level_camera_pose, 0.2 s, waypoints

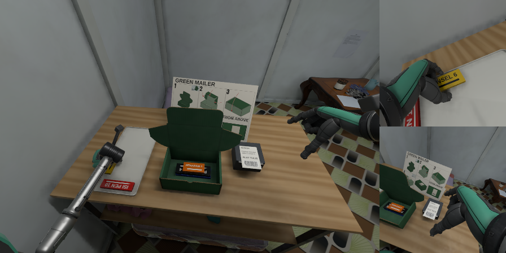R 295 318 296, -41 90 13, 13 -8 99, 72, tips 15 -12 123, 16 106 124, 6 43 74, -10 40 66, -21 39 60. L -361 608 424, 4 93 35, 99 0 -12, 38, tips 15 -11 124, 15 -83 126, 6 -44 74, -10 -40 66, -22 -39 60. Base. Head 7 41. Camera 636, 0 69 73, 100 1 0
R574579324459590513513492599072t500500500i500500500m500500500r500500500l500500500 L410652356504593535599500488038t500500500i500500500m500500500r500500500l500500500 B500500500 E500500

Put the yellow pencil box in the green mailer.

R574579324459590513513492599071 L411654356504593535599500488030t500494500i500505500m500500499r500500499
